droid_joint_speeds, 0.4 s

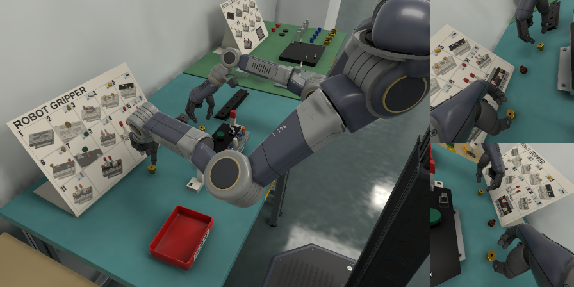R joints -2 32 -2 67 24 -70 -40, 593 -93 71, 0 0 -100, 73 68 0, 33, tips 15 23 125, 24 71 125, 6 70 126, -10 40 66, -21 39 59. L joints 33 54 -69 55 69 -52 -33, 627 164 70, 0 0 -100, -73 69 0, 32, tips 15 -24 124, 23 -70 126, 7 -70 125, -10 -40 66, -21 -39 60. Torso joints 674. Base. Camera 125 748 701, 35 -71 -62, -90 -44 1

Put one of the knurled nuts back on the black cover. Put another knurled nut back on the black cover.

[0.00, 0.00, 0.00, 0.00, 0.00, 0.00, 0.00, 0.66, 0.000, 0.000, 0.000, 0.000, 0.000, 0.000, 0.000, 0.000, 0.000, 0.000, 0.000, 0.000, 0.000, 0.000, 0.000, 0.00, 0.01, 0.03, -0.05, 0.04, -0.01, -0.07, 0.67, 0.000, 0.000, 0.000, 0.000, 0.000, 0.000, 0.000, 0.000, 0.000, 0.000, 0.000, 0.000, 0.000, 0.000, 0.000, 0.000, 0.000, 0.000, 0.000]
